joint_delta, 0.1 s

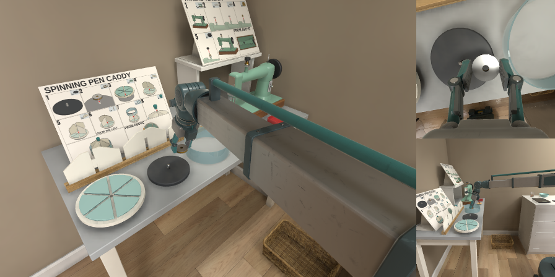R joints 16 85 174 174 2 -64 -6, 905 -230 94, 35 -6 -94, -17 -99 0, 43. Torso joints 649. Base. Camera 402 121 541, 60 -57 -56, -68 -73 2

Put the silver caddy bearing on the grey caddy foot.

R469481499499502519495490 B500500500
